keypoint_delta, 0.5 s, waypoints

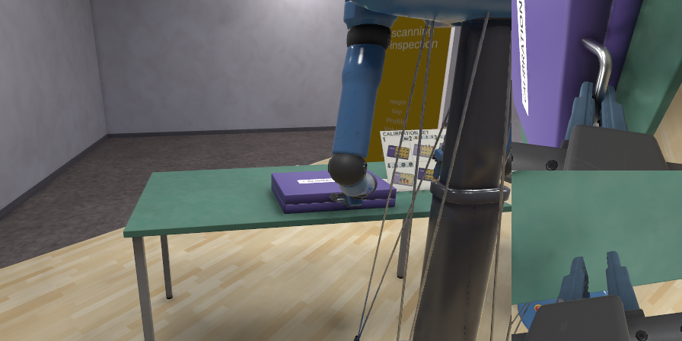R 771 466 1457, -4 94 34, 99 0 12, 22. L 351 534 1360, -11 58 81, 8 81 -58, 10. Base. Camera 594, 0 29 96, 100 1 0

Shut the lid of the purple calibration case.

R501501501499499500499499500 L501502501499496502500503497 B500500500
